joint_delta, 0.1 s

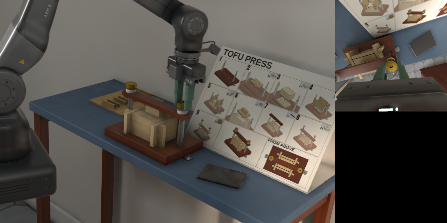R joints 6 32 88 0 59 -15, 524 -112 158, 0 0 -100, 16 -99 0, 32. Torso joints 499. Camera -157 -1283 698, 44 81 -39, 89 -45 7

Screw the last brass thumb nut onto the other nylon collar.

R500500500501499749468
